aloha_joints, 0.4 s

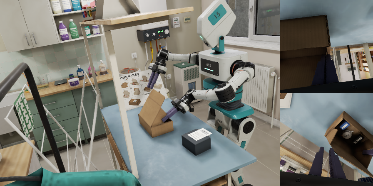R joints 100 39 -78 107 73 -85 37, 558 -126 256, 57 12 -81, -46 87 -19, 16. L joints 85 30 -110 117 10 -85 108, 581 106 101, 91 3 -41, -5 100 -3, 2. Torso joints 389. Base. Camera 1037 1250 773, -26 -90 -36, -93 33 -15
[1.487, 0.531, -1.914, 2.046, 0.168, -1.475, 1.892, 0.02, 1.751, 0.688, -1.359, 1.876, 1.282, -1.489, 0.641, 0.13, 0.389, 0.000, 0.000, 0.000]

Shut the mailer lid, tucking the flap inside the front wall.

[1.487, 0.534, -1.913, 2.048, 0.168, -1.471, 1.896, 0.00, 1.820, 0.427, -1.362, 1.390, 1.497, -1.602, -0.103, 0.49, 0.389, 0.000, 0.000, 0.000]
